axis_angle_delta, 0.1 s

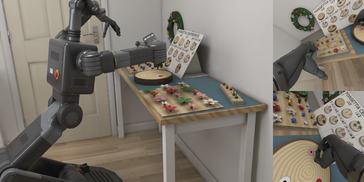R 628 63 67, 4 -1 -100, 88 47 3, 3, tips 18 33 106, 19 58 108, 6 45 63, -10 42 56, -22 42 50. L 477 395 264, 0 0 -100, -100 0 0, 96, tips 15 12 123, 21 -106 124, 4 -106 125, -13 -107 122, -28 -104 102. Base. Camera -425 -1444 501, 48 82 -30, 85 -52 -5

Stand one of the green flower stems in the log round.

right position: -0.5 0.5 -0.5; gripper: 0.0; thumb: 0.0 0.3 -0.2; index: 0.1 -0.5 -0.3; middle: 0.0 0.0 0.0; ring: 0.0 -0.1 0.1; little: 0.0 0.0 0.1
left position: 0.0 0.0 0.0; rotation: 0.70 -0.71 -0.04 0.1
base: 0.0 0.0 0.0
